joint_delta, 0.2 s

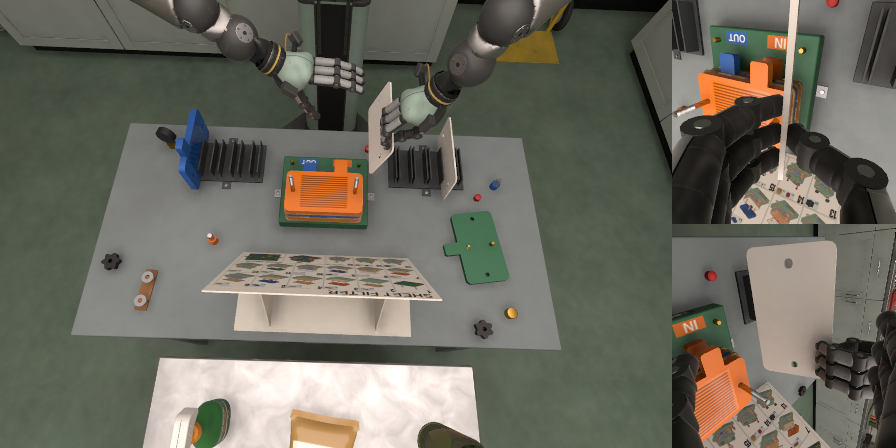R joints 76 48 -93 120 -36 5 66, 435 23 260, -1 78 -63, -1 63 78, 126, tips 0 -76 145, 23 74 147, 0 74 147, -23 74 147. L joints 92 51 -101 108 -60 11 59, 508 151 233, 1 -41 -91, -1 91 -41, 0, tips 0 8 145, 23 -7 146, 0 -7 147, -23 -7 146. Torso joints 867. Base. Camera 987 32 906, -37 1 -93, -4 100 3

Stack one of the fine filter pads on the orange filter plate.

Rt500500500i500499500m500499500r500499500 L464536527503567545480500t500468478i500516492m500519491r500516492 B500500500
